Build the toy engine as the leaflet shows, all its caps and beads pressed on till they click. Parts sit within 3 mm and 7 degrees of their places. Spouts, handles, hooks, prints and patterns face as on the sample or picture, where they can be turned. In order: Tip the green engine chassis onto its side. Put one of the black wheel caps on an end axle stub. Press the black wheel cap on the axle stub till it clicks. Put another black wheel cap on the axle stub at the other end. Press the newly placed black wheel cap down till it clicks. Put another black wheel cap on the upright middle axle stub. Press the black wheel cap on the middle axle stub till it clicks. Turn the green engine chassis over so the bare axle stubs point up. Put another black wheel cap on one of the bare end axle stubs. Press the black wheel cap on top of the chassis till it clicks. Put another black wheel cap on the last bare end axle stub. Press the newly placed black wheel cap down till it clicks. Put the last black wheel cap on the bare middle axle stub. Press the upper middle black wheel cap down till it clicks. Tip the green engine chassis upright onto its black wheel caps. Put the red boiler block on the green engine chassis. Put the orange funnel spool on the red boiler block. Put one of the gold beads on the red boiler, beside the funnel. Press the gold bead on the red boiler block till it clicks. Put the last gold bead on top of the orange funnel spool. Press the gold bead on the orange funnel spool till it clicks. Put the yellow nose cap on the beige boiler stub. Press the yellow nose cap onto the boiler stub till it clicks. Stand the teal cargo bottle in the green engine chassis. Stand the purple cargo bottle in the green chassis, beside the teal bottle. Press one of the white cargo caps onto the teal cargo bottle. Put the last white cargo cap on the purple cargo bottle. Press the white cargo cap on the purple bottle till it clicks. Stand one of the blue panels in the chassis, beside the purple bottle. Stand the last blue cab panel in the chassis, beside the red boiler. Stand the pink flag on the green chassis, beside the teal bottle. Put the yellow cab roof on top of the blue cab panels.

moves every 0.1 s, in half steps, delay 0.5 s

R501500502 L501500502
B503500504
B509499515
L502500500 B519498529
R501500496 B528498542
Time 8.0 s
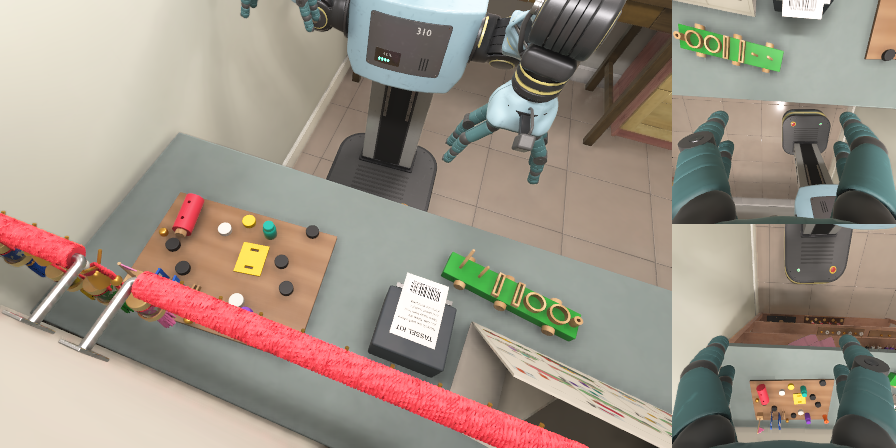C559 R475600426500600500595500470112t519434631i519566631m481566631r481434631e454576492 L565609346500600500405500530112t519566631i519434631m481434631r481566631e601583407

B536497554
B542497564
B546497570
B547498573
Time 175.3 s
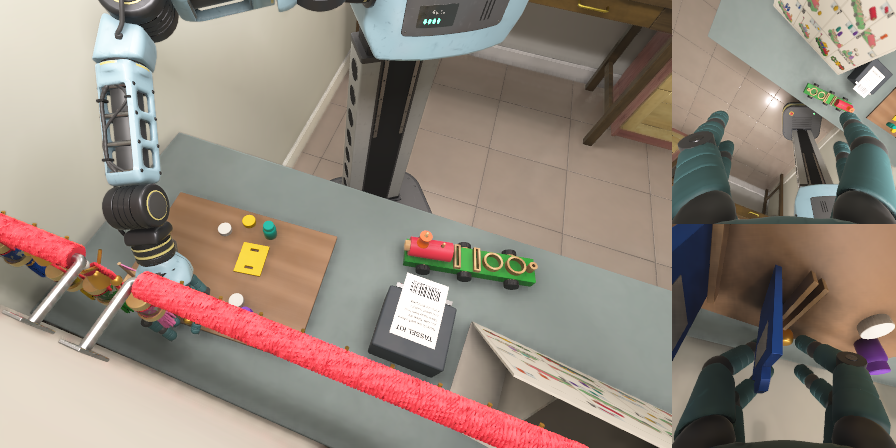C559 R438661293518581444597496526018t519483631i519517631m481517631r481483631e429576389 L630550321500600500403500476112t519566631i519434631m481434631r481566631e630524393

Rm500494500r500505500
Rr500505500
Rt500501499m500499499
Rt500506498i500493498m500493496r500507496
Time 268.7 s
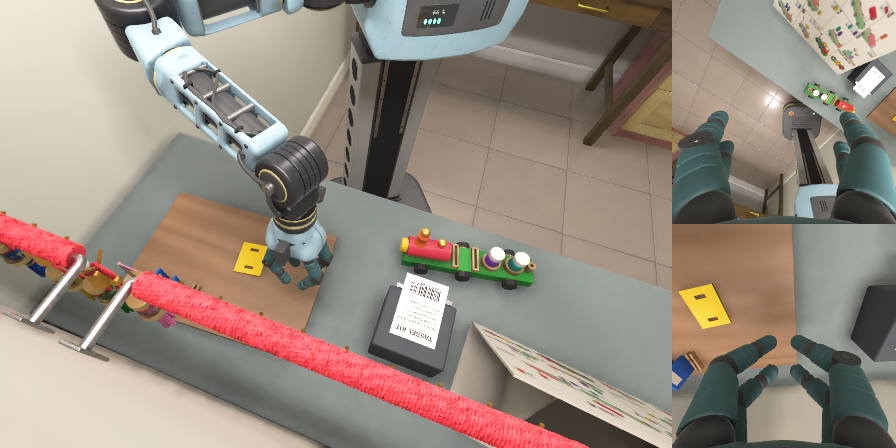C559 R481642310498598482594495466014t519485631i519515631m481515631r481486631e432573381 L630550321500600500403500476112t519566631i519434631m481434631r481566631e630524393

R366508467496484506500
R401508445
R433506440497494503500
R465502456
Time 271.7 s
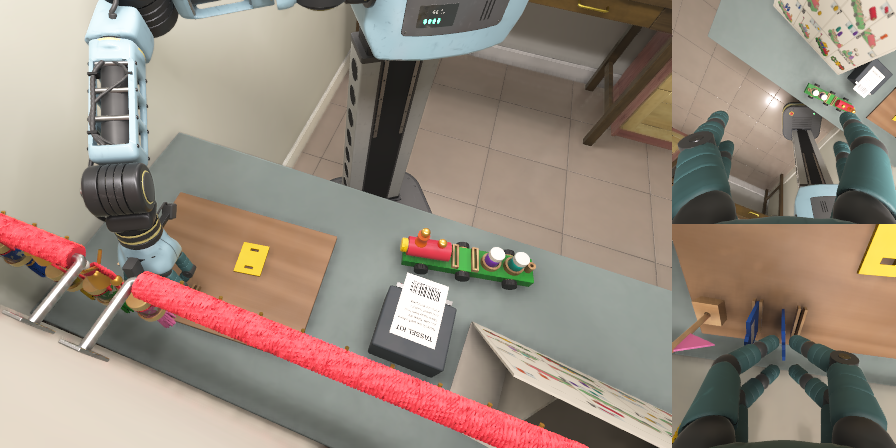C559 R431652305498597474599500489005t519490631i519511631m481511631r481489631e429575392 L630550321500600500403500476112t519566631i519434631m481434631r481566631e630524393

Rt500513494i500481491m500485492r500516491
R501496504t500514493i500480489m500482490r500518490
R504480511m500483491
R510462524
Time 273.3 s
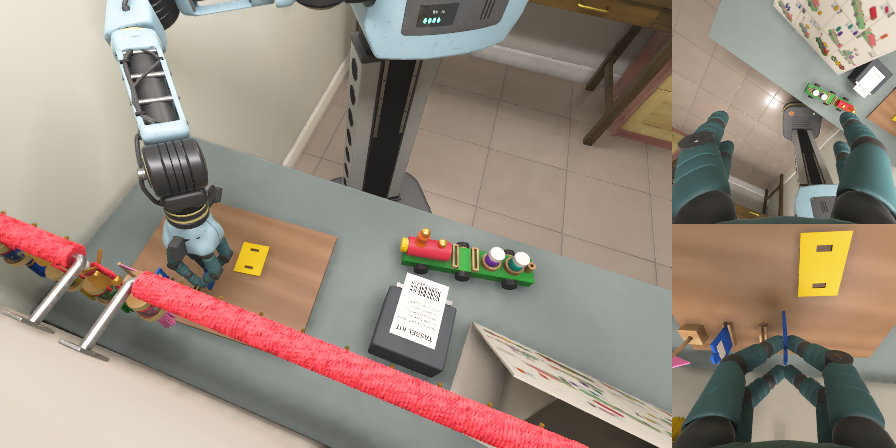C559 R451648309493597475597501474000t519494631i519508631m481506630r481495630e429575391 L631550321500600500403500476112t519566631i519434631m481434631r481566631e630524393

Rt500497500i500503500m500503500r500497500
Rt500495500i500505500m500505500r500495500
Rt500492499i500507499m500506500r500493500
Rt500494500i500504500
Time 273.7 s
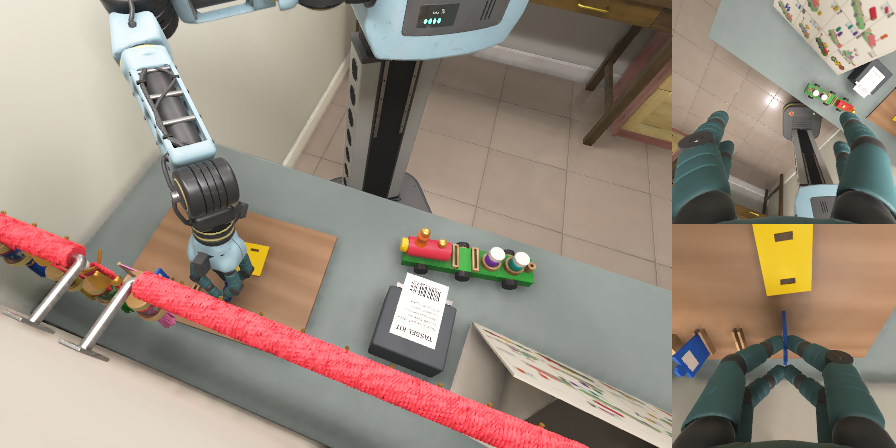C559 R456652307492597475595500470000t519494631i519509631m481506630r481495630e430574387 L630550322500600500403500476112t519566631i519434631m481434631r481566631e630524393

Ri500501500
Rm500502500
Rr500499500
R501496502
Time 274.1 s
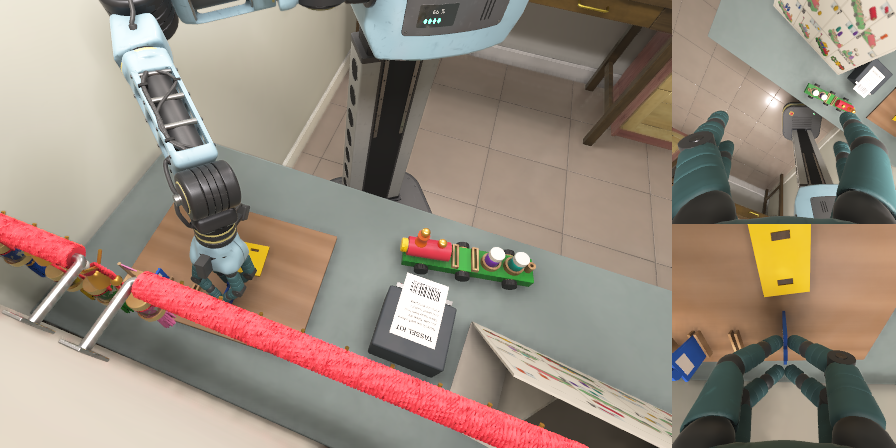C559 R456653307492597475595500470006t519490631i519512631m481510630r481491631e430574387 L630550321500600500403500476112t519566631i519434631m481434631r481566631e630524393

hold
hold
R501496502
hold
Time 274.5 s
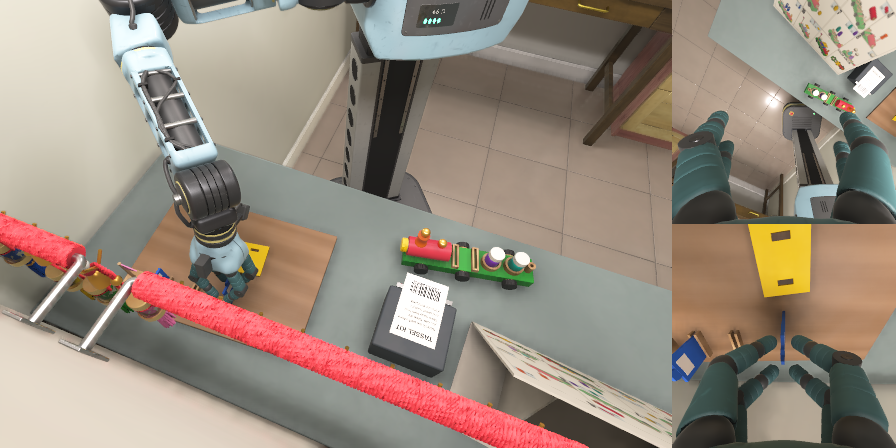C559 R456653307492597475595500470014t519485631i519515631m481514631r481486631e430574387 L630550321500600500403500476112t519566631i519434631m481434631r481566631e630524393

hold
hold
hold
hold
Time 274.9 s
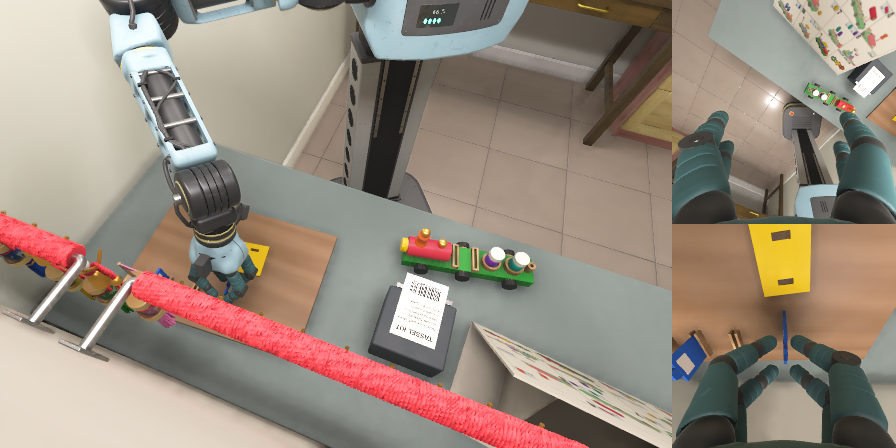C559 R456653307492597475595500470013t519485631i519515631m481514631r481486631e430574387 L630550322500600500403500476112t519566631i519434631m481434631r481566631e630524393

hold
hold
R501478504
R501460504504500499500t500499500i500501500m500502500r500498500
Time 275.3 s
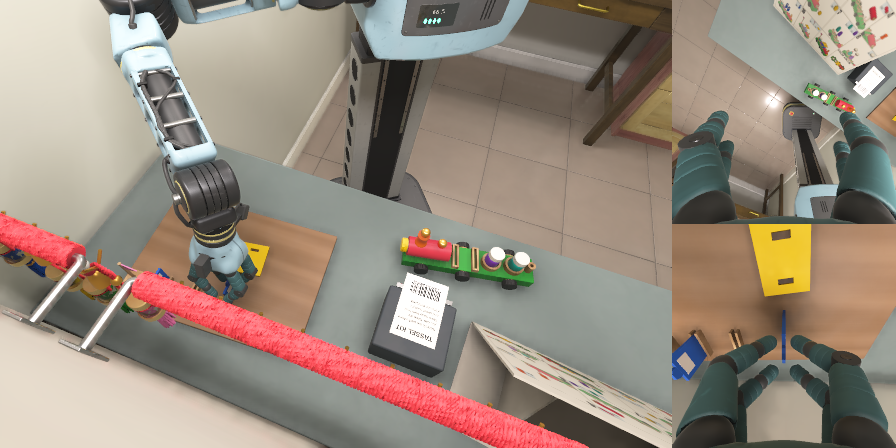C559 R456653307492597475595500470013t519485631i519515631m481514631r481486631e430574387 L630550321500600500403500476112t519566631i519434631m481434631r481566631e630524393

R502442506514500497500
R504438509525500492500
R504454511530500490500
R507476512530498490500
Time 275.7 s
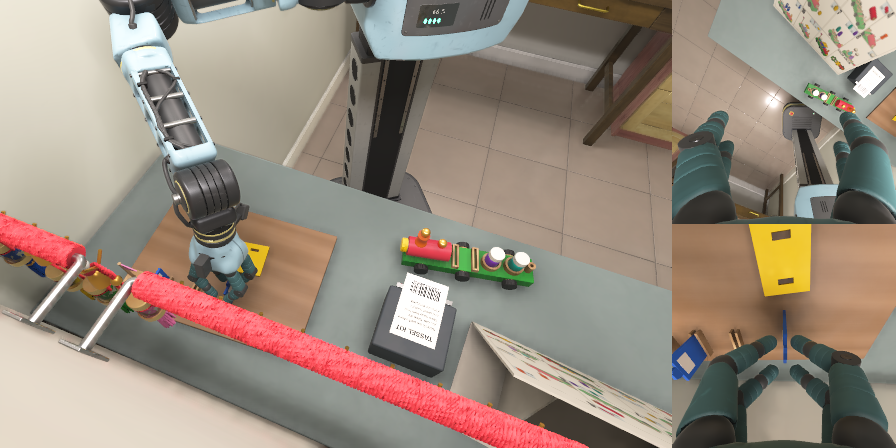C559 R456652307492597475595500470013t519485631i519515631m481514631r481486631e430574387 L630550321500600500403500476112t519566631i519434631m481434631r481566631e630524393

R506492509523498493500
hold
hold
R501498504
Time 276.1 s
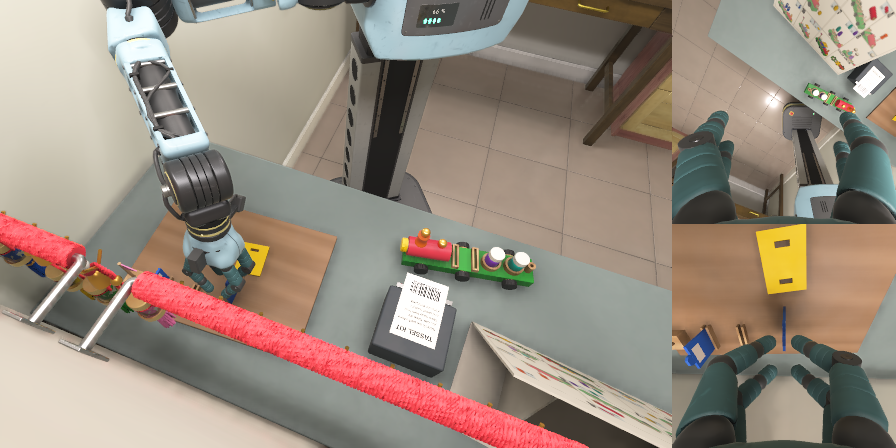C559 R456644308495598483595500470015t519484631i519515631m481516631r481484631e430573386 L630550322500600500403500476112t519566631i519434631m481434631r481566631e630524393

hold
hold
hold
hold
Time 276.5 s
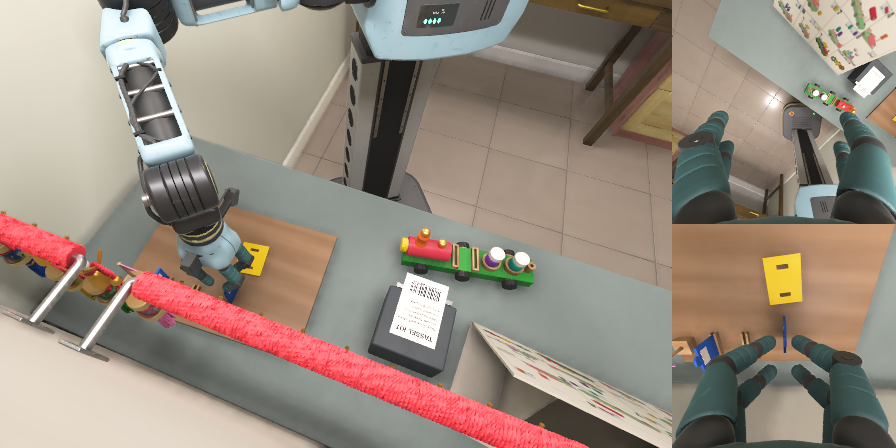C559 R457643309499600495596500471015t519484631i519516631m481516631r481484631e431573383 L630550321500600500403500476112t519566631i519434631m481434631r481566631e630524393

hold
hold
hold
hold
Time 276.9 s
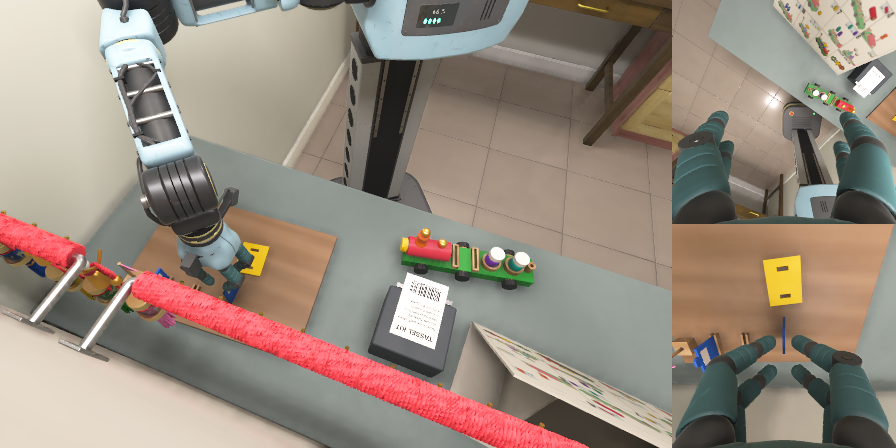C559 R457643309499600495596500471015t519484631i519516631m481516631r481484631e431573383 L630550322500600500403500476112t519566631i519434631m481434631r481566631e630524393

hold
hold
hold
hold
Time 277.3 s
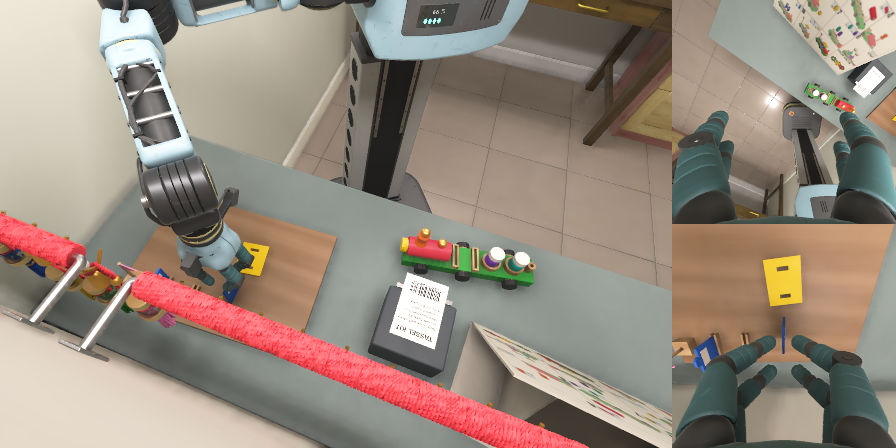C559 R457643309499600495596500471015t519484631i519516631m481516631r481484631e431573383 L630550321500600500403500476112t519566631i519434631m481434631r481566631e630524393

hold
hold
R501514504
R501530504
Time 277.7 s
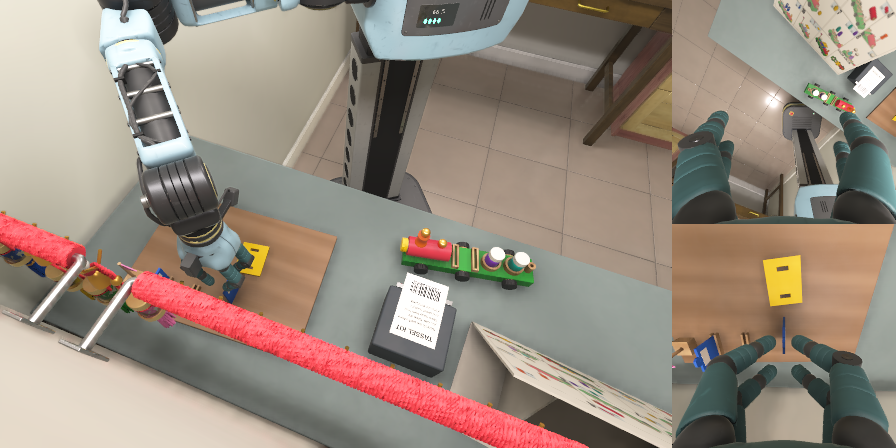C559 R457643309499600495596500471015t519484631i519516631m481516631r481484631e431573383 L630550321500600500403500476112t519566631i519434631m481434631r481566631e630524393

R501544502
R501550502
R501544502
R501536504t500505500i500494500m500496500r500504500
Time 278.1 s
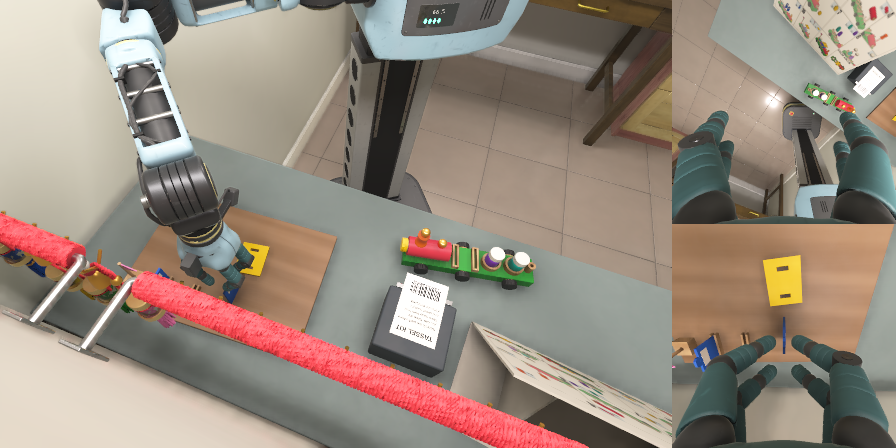C559 R457643309499600495596500471015t519484631i519516631m481516631r481484631e431573383 L630550321500600500403500476112t519566631i519434631m481434631r481566631e630524393

R501522504
R501512504t500505500r500504500
R501506502t500505500i500494500m500496500r500504500
Rt500505500i500494500m500496500r500504500
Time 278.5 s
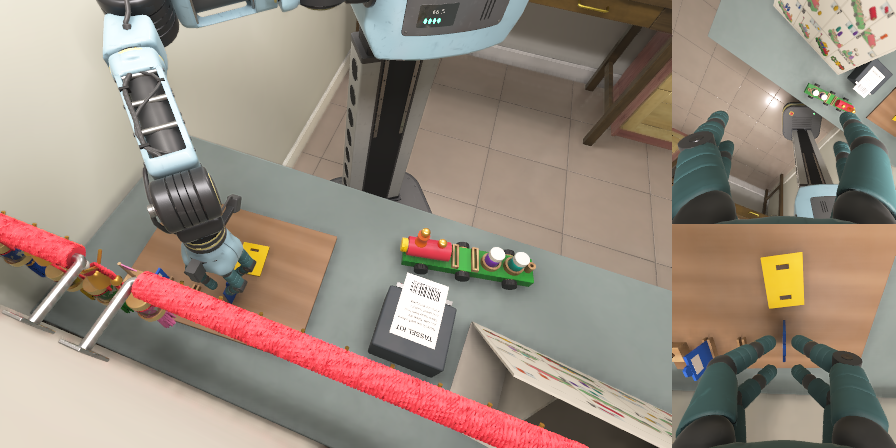C559 R457650309499600496596500471015t519484631i519516631m481516631r481484631e432573381 L630550321500600500403500476112t519566631i519434631m481434631r481566631e630524393

R503502501t500505500m500496500r500504500
Rt500500499i500500499m500496500r500504500
Rt500500499m500496500r500505500
R501500502t500504498i500493497m500498499r500503499
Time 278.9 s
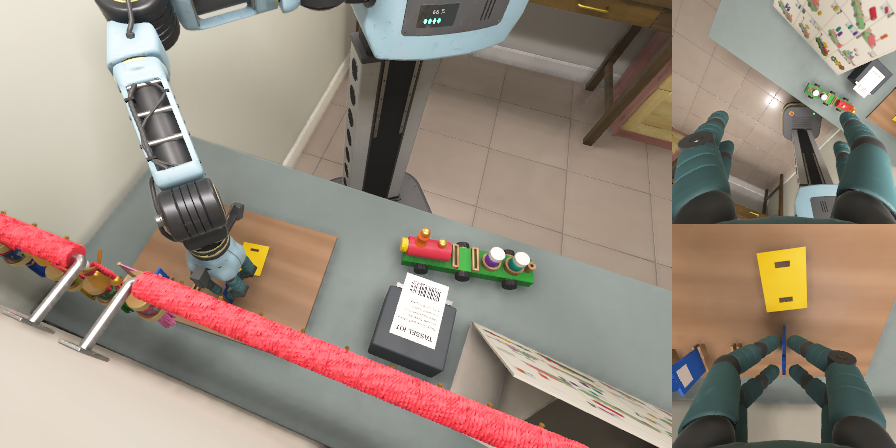C559 R457654310499600495596500471005t519489631i519510631m481513631r481488631e433574380 L630550321500600500403500476112t519566631i519434631m481434631r481566631e630524393

Rt500510497i500486495m500491496r500509496
Rt500514494i500479490m500484491r500516491
R503496503t500514493i500478489m500482490r500518490
R510476504
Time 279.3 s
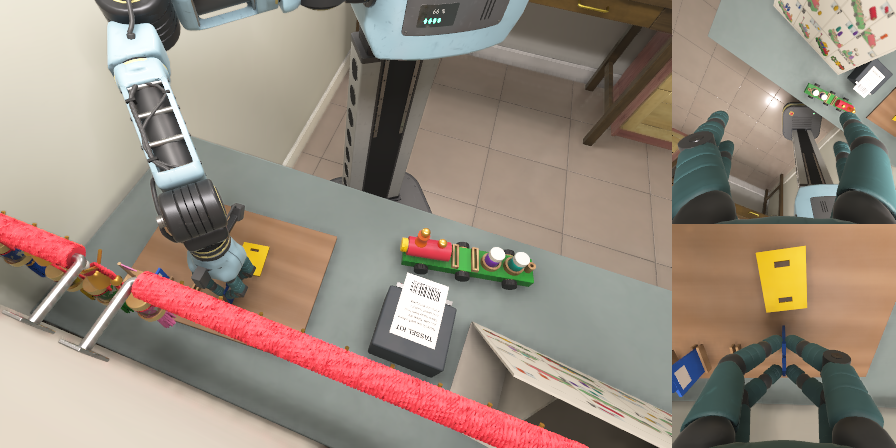C559 R457654309499600495596500471001t519491631i519509632m481509631r481491631e433574380 L631550322500600500403500476112t519566631i519434631m481434631r481566631e630524393

R526454507t500513494m500483491
R567436512498498501500
R608428517498496501500
R641426524
R657426526500496500500e528478446 Le499504496
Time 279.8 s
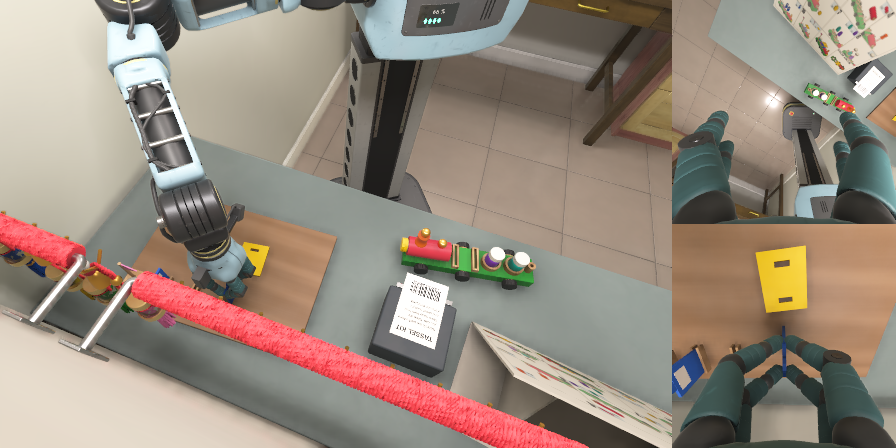C559 R457654310499600495596500471000t519493631i519507631m481508630r481493630e433574380 L630550321500600500403500476112t519566631i519434631m481434631r481566631e630524393

R666428527502494499500e541472430
R668430528502494499500e551464422
R669434530502494499500
R671442531
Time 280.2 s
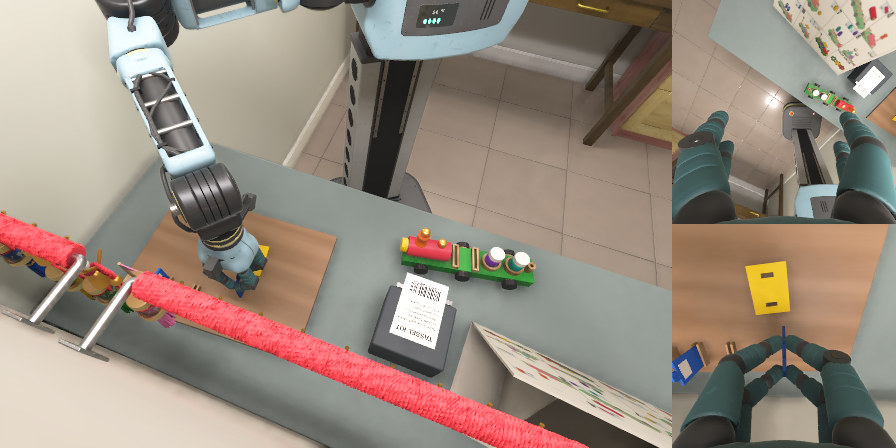C559 R468645311498600494596500472000t519493631i519507631m481508630r481493630e433572379 L630550322500600500403500476112t519566631i519434631m481434631r481566631e630524393

R676454531500496500500
R680466532500494500500
R683480533501494497500e625472409
R685490532501494497500e637476418
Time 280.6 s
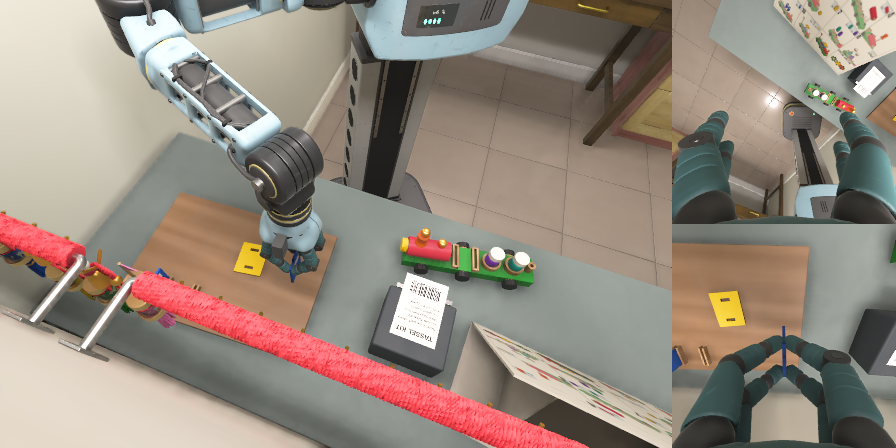C559 R493634315498600494597500475000t519493631i519507631m481508630r481493630e440568368 L631550321500600500403500476112t519566631i519434631m481434631r481566631e630524393

R685500532501494497500e650482428
R685508532499494498500
R682518531499494498500
R674532532
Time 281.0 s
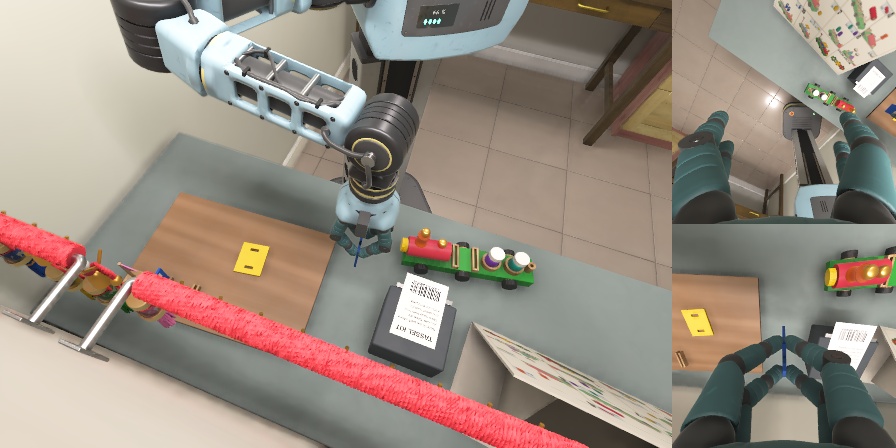C559 R520627319497600494597501477000t519493631i519507631m481508630r481493630e456563353 L631550321500600500403500476112t519566631i519434631m481434631r481566631e630524393

R644562527500496496500e635534481
R605590521e606548490
R563600514e569550496
R531590507499498498500
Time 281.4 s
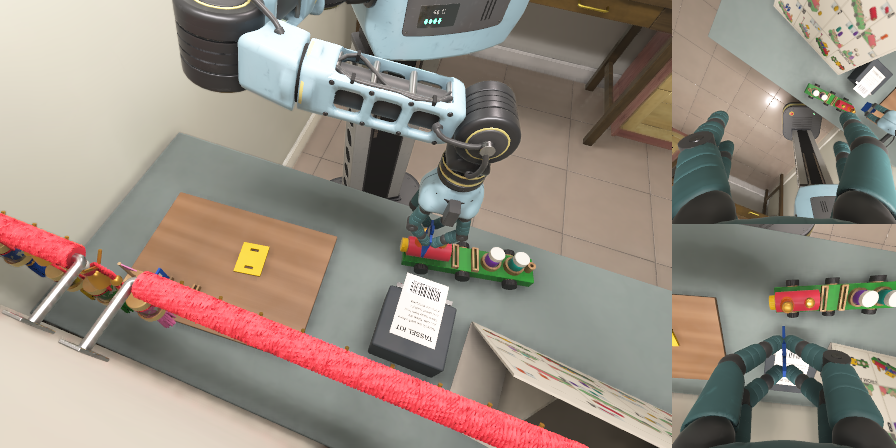C559 R549627323497600495598502480000t519493631i519507631m481508630r481493630e480561343 L631550321500600500403500476112t519566631i519434631m481434631r481566631e630524393

R510562504
hold
hold
hold
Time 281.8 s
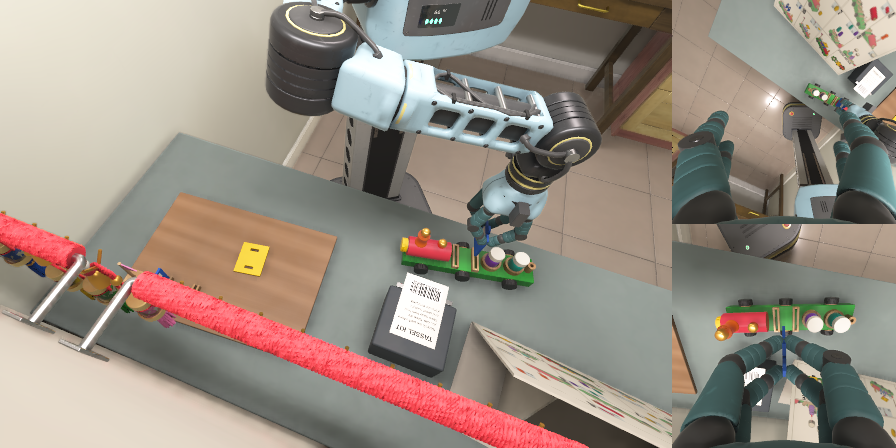C559 R570636326498600495598501482000t519493631i519507631m481508630r481493630e498567340 L631550322500600500403500476112t519566631i519434631m481434631r481566631e630523393

hold
hold
hold
hold
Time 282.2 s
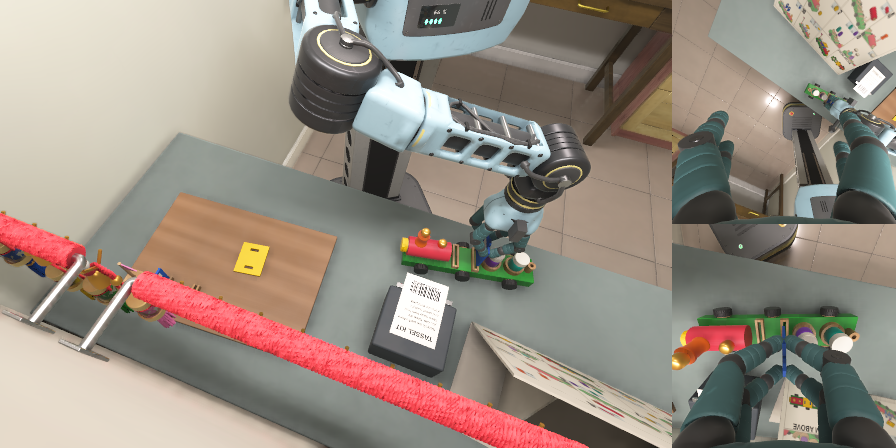C559 R573646327498600495598501483000t519493631i519507631m481508630r481493630e501570340 L631550321500600500403500476112t519566631i519434631m481434631r481566631e630524393

R496498500
hold
hold
R498500501
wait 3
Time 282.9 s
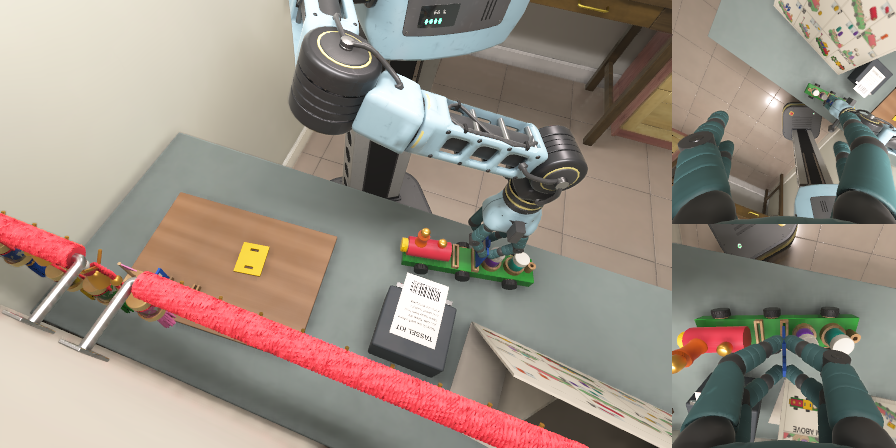C559 R573646327499600495598501483000t519493631i519507631m481508630r481493630e500570340 L631550322500600500403500476112t519566631i519434631m481434631r481566631e630524393

hold
R499498503
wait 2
R500500504491500499500
R500500506483500500500
R500500506478500500500
R500500506478500500500
R500504506483500500500
R498506505
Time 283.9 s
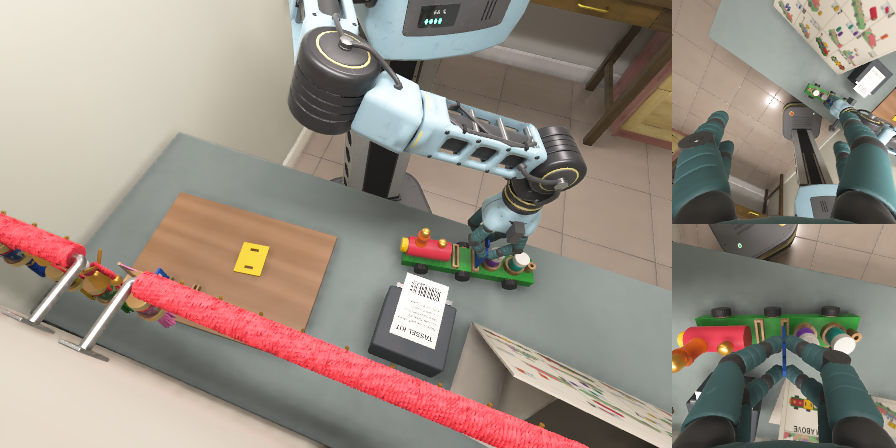C559 R573646327499600495598501483000t519493631i519507631m481508630r481493630e500570340 L631550322500600500403500476112t519566631i519434631m481434631r481566631e630524393

R500506506
R500504506
R503502507
R504502509
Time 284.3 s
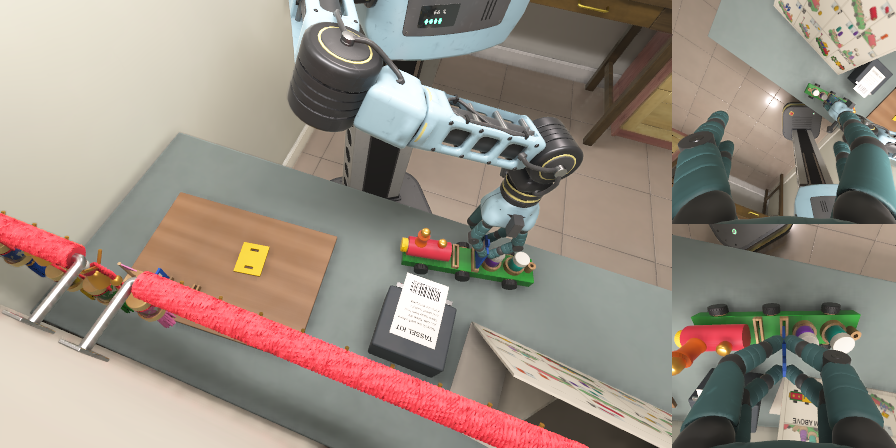C559 R573647327498599484598499483000t519493631i519507631m481508630r481493630e501569340 L631550322500600500403500476112t519566631i519434631m481434631r481566631e630524393

R502504510
R499504509502500499500
R498504507
R498506505504500499500
